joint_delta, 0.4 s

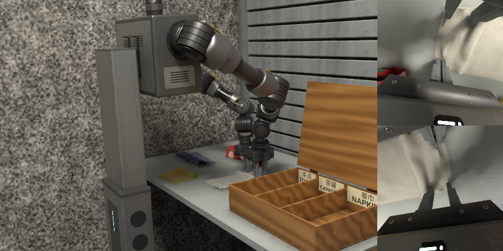R joints 58 2 -101 59 -58 -18 53, 483 -33 20, 0 9 -100, 100 1 0, 32. L joints 59 6 -102 59 -56 -15 51, 496 66 14, 0 -10 -99, -100 -1 0, 2. Torso joints 930. Base. Camera -636 -1492 639, 46 86 -21, 87 -48 -6

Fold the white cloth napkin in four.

R520509516524473504514500 L509548521594502476523498 B500500500
